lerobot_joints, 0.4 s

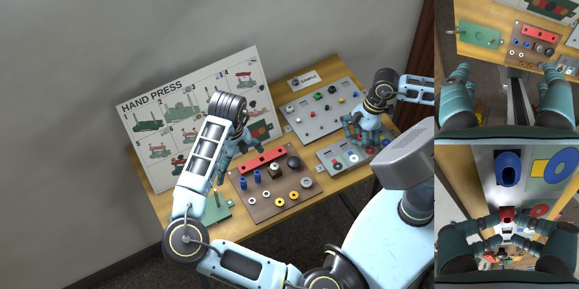R joints 8 65 -23 117 -101 76 46, 392 -250 11, 4 37 -93, -97 24 6, 15, tips 19 -15 109, 19 17 110, -19 14 109, -19 -14 109. L joints 106 36 -90 97 -76 97 -28, 466 120 244, 0 0 -100, 0 -100 0, 112, tips 19 66 131, 19 -66 131, -19 -66 131, -19 66 131. Torso joints 676. Base. Camera -139 514 1458, 47 -27 -84, -64 -77 -11
{"right_j1.pos": 8.3, "right_j2.pos": 64.6, "right_j3.pos": -22.8, "right_j4.pos": 116.6, "right_j5.pos": -100.9, "right_j6.pos": 76.1, "right_j7.pos": 46.1, "right_grip.pos": 14, "right_thumb_x.pos": 18.6, "right_thumb_y.pos": -14.9, "right_thumb_z.pos": 109.1, "right_index_x.pos": 18.6, "right_index_y.pos": 16.8, "right_index_z.pos": 109.5, "right_middle_x.pos": -18.6, "right_middle_y.pos": 13.8, "right_middle_z.pos": 108.5, "right_ring_x.pos": -18.6, "right_ring_y.pos": -13.8, "right_ring_z.pos": 108.5, "left_j1.pos": 106.3, "left_j2.pos": 35.9, "left_j3.pos": -90.3, "left_j4.pos": 97.3, "left_j5.pos": -75.7, "left_j6.pos": 97.4, "left_j7.pos": -27.6, "left_grip.pos": 100, "left_thumb_x.pos": 18.6, "left_thumb_y.pos": 66.1, "left_thumb_z.pos": 131.0, "left_index_x.pos": 18.6, "left_index_y.pos": -66.1, "left_index_z.pos": 131.0, "left_middle_x.pos": -18.6, "left_middle_y.pos": -66.1, "left_middle_z.pos": 131.0, "left_ring_x.pos": -18.6, "left_ring_y.pos": 66.1, "left_ring_z.pos": 131.0, "t1.pos": 675.6, "forward.pos": 0.0, "left.pos": 0.0, "turn_left.pos": 0.0}

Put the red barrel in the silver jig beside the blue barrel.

{"right_j1.pos": 8.5, "right_j2.pos": 64.6, "right_j3.pos": -22.7, "right_j4.pos": 116.8, "right_j5.pos": -100.9, "right_j6.pos": 76.3, "right_j7.pos": 46.3, "right_grip.pos": 13, "right_thumb_x.pos": 18.6, "right_thumb_y.pos": -14.9, "right_thumb_z.pos": 108.1, "right_index_x.pos": 18.6, "right_index_y.pos": 16.8, "right_index_z.pos": 109.0, "right_middle_x.pos": -18.6, "right_middle_y.pos": 14.0, "right_middle_z.pos": 108.7, "right_ring_x.pos": -18.6, "right_ring_y.pos": -14.1, "right_ring_z.pos": 108.7, "left_j1.pos": 106.3, "left_j2.pos": 35.9, "left_j3.pos": -90.3, "left_j4.pos": 97.3, "left_j5.pos": -75.6, "left_j6.pos": 97.4, "left_j7.pos": -27.6, "left_grip.pos": 100, "left_thumb_x.pos": 18.6, "left_thumb_y.pos": 66.1, "left_thumb_z.pos": 131.0, "left_index_x.pos": 18.6, "left_index_y.pos": -66.1, "left_index_z.pos": 131.0, "left_middle_x.pos": -18.6, "left_middle_y.pos": -66.1, "left_middle_z.pos": 131.0, "left_ring_x.pos": -18.6, "left_ring_y.pos": 66.1, "left_ring_z.pos": 131.0, "t1.pos": 675.6, "forward.pos": -0.1, "left.pos": 0.0, "turn_left.pos": 0.0}
